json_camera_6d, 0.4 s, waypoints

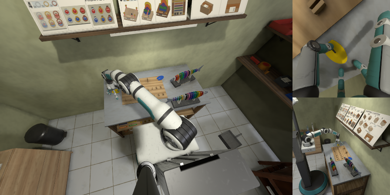R -353 -71 1063, -4 51 86, -98 14 -13, 76, tips 0 -46 146, 113 -37 129, 27 37 146, -27 37 147, -113 -37 129. Base. Head -14 59. Camera 897, 0 -51 -86
{"arm": {"position": [-0.353, -0.071, 1.063], "rotation": [0.183, 0.847, -0.498, -0.982, 0.137, -0.128], "gripper": 0.076, "thumb": [0.000, -0.046, 0.146], "index": [0.113, -0.037, 0.129], "middle": [0.027, 0.037, 0.146], "ring": [-0.027, 0.037, 0.147], "little": [-0.113, -0.037, 0.129]}, "base": [0.000, 0.000, 0.000], "head": [-0.243, 1.032]}

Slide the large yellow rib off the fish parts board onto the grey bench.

{"arm": {"position": [-0.357, -0.061, 1.062], "rotation": [0.180, 0.846, -0.502, -0.982, 0.129, -0.136], "gripper": 0.075, "thumb": [0.000, -0.045, 0.146], "index": [0.114, -0.037, 0.129], "middle": [0.027, 0.037, 0.146], "ring": [-0.027, 0.037, 0.147], "little": [-0.112, -0.037, 0.129]}, "base": [0.000, 0.000, 0.000], "head": [-0.243, 1.032]}
